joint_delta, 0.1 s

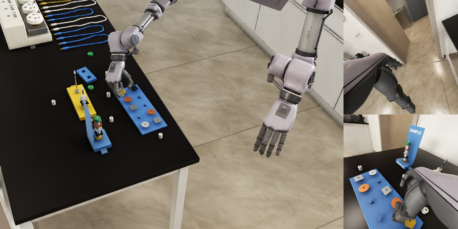R joints -18 33 98 58 -46 -1, 368 -358 63, -7 43 -90, 100 3 -7, 27, tips 15 18 108, 23 75 110, 5 44 74, -11 40 66, -27 38 59. L joints 13 7 122 7 -98 4, 494 297 315, 0 0 -100, -100 0 0, 96, tips 15 12 123, 26 -105 124, 5 -106 125, -16 -106 122, -40 -102 103. Torso joints 613. Base. Camera 1436 496 1285, -62 -36 -70, -55 83 5

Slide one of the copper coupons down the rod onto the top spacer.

R516482457537491417499t500500500i500500500m500500500r500500500l500500500 B500500500
